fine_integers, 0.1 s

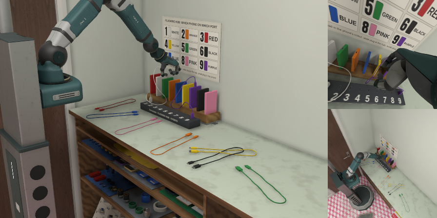R 702 62 222, 15 28 -95, 95 -32 5, 13, tips 18 27 106, 17 67 108, 6 43 74. Base. Camera -550 -1573 732, 56 76 -32, 80 -60 -1
70216,6162,22234,-24004,-17397,-4346,1316,1751,2706,10625,1734,6701,10768,599,4343,7387,0,0,0

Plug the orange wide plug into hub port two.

68170,1360,20629,-24745,-16314,-4523,1293,1745,2700,10627,1779,6712,10762,585,4368,7329,2,0,-2
